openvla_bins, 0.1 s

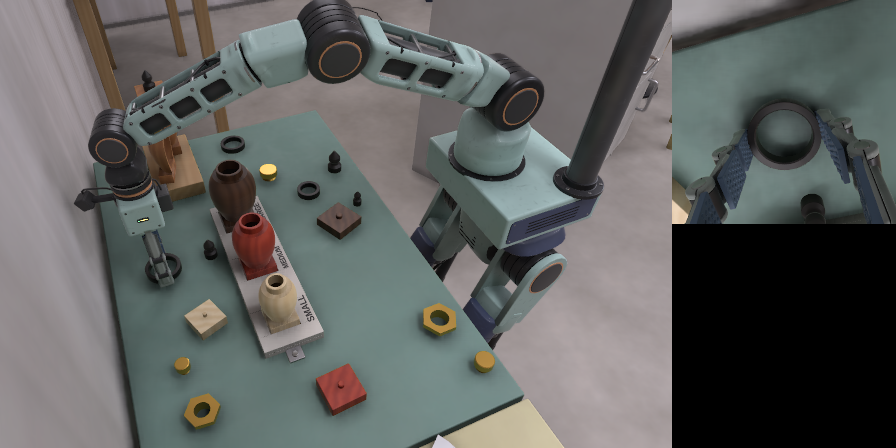R -326 72 982, 1 72 70, -40 -64 66, 62. Base. Camera 1673, 0 -71 -70

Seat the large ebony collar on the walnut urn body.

130 115 118 128 128 128 100 128 128 128
